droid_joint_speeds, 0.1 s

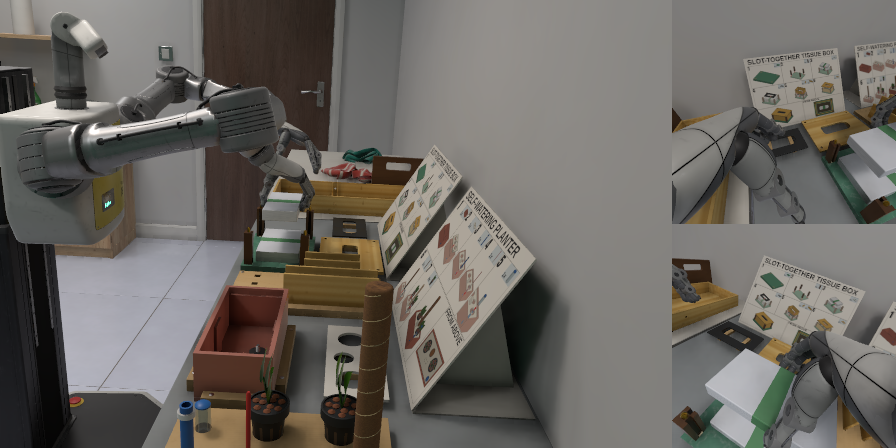R joints 100 39 -78 112 -117 71 -74, 533 88 149, 1 32 -95, 100 3 2, 81, tips 9 -9 131, 24 89 136, 8 86 137, -10 85 132. L joints 56 102 -60 108 -57 37 -165, 548 339 184, -4 -50 -87, -100 7 0, 104, tips 9 10 133, 25 -112 135, 7 -113 135, -11 -113 131. Torso joints 572. Base. Camera 536 -1301 539, 8 95 -30, 100 -7 5

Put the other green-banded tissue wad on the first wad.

[-0.09, 0.01, -0.01, 0.05, -0.04, -0.04, 0.06, 0.36, 0.000, 0.000, 0.000, 0.000, 0.000, 0.000, 0.000, 0.000, 0.000, 0.000, 0.000, 0.000, 0.00, 0.00, 0.00, 0.00, 0.00, 0.00, 0.00, 0.00, 0.000, 0.000, 0.000, 0.000, 0.000, 0.000, 0.000, 0.000, 0.000, 0.000, 0.000, 0.000, -0.001, 0.000, 0.000, 0.00]
